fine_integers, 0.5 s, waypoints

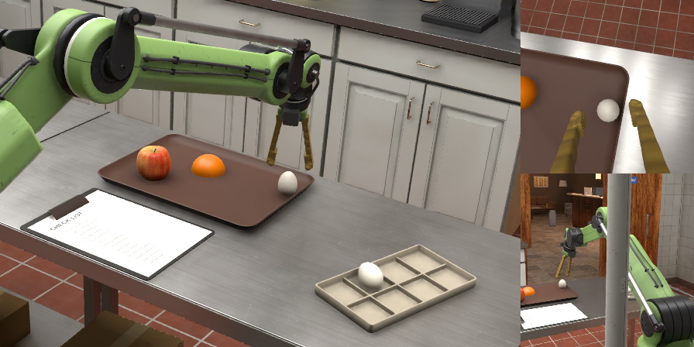R 1101 -71 93, 29 12 -95, 39 -92 0, 65. Camera -419 -840 867, 79 44 -43, 51 -86 7
110090,-7084,9258,-29830,-6091,-4817,6480

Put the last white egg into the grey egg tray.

110151,-6887,4506,-29827,-6098,-4809,6480
